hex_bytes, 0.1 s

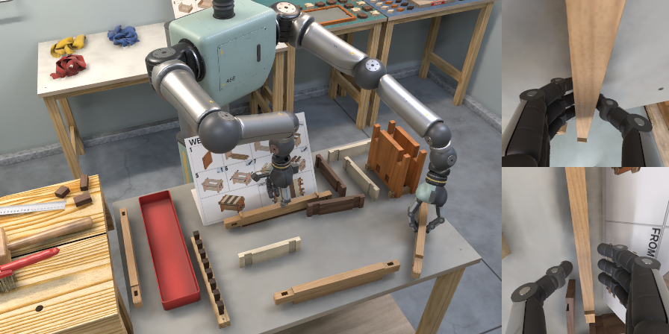R 64 1064 1084, -1 100 3, -32 -3 95, 34, tips 0 -27 145, 23 25 146, 0 25 146, -23 25 146. L 507 1099 976, -19 90 -39, 93 4 -37, 16, tips 0 18 144, 23 -16 147, 0 -16 147, -23 -16 147. Base. Camera 1995, -2 65 76, 100 3 0

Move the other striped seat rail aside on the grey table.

8037FB801800800800BB1800800800800800800800800800800800800811800831800800800FDA800800800800800800800800800800800800800800800
